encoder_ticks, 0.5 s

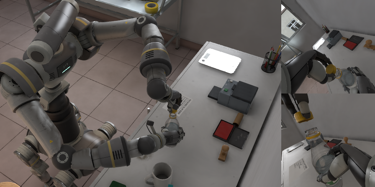R joints 73 18 -67 73 -81 36 -158, 657 120 108, -36 77 -54, 91 42 0, 60, tips 13 1 104, 18 73 105, 3 75 105, -10 72 102, -23 81 89. L joints 128 16 -116 80 91 -104 139, 653 121 243, 0 0 -100, -13 -99 0, 24, tips 13 -21 104, 20 -58 106, 5 -58 105, -9 -35 47, -18 -35 43. Torso joints 216. Camera 968 -569 1093, -40 58 -71, 84 54 -3
2876,2256,1287,2876,1121,2455,249,60,13,1,104,18,73,105,3,75,105,-10,72,102,-23,81,89,3503,2232,727,2963,3085,866,3629,24,13,-21,104,20,-58,106,5,-58,105,-9,-35,47,-18,-35,43,216

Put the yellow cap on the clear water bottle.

2875,2255,1288,2876,1121,2456,249,40,14,23,103,18,61,105,3,69,105,-10,70,102,-23,70,92,3495,2226,722,2956,3082,870,3641,9,15,-38,100,19,-48,103,5,-49,102,-9,-35,47,-18,-35,43,216
